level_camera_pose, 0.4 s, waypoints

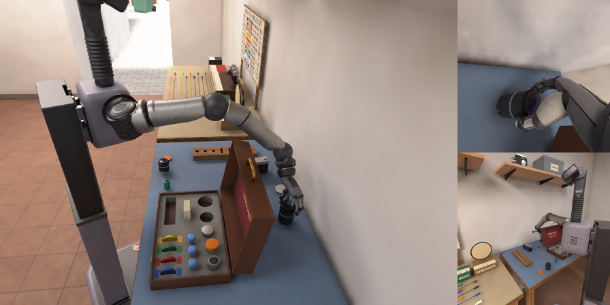R 246 731 753, -21 97 -16, 60 0 -80, 60, tips 13 3 104, 20 76 105, 6 75 105, -9 34 56. Base. Camera 803, 2 56 83, 100 -4 0
R562683438479597484560500420060t500500500i500500500m500500500r500500500 B500500500

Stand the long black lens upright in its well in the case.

R561683438479597485560500420050t500501501i500492500m500492500
